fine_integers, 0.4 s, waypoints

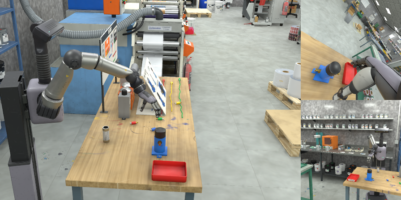R 557 -219 226, 0 0 -100, 74 -67 0, 81, tips 13 -10 103, 18 89 104, 3 90 105, -11 90 102. Base. Camera 224 -1670 945, 20 89 -40, 98 -22 2
55720,-21901,22568,-28656,-12798,-49,8060,1254,-1035,10329,1772,8901,10426,334,8964,10528,-1052,8991,10217,0,0,0

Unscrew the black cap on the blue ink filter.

55693,-21832,22599,-28646,-12760,-95,8060,1251,-1032,10330,1776,8897,10428,329,8961,10529,-1056,8988,10219,3953,-5421,590
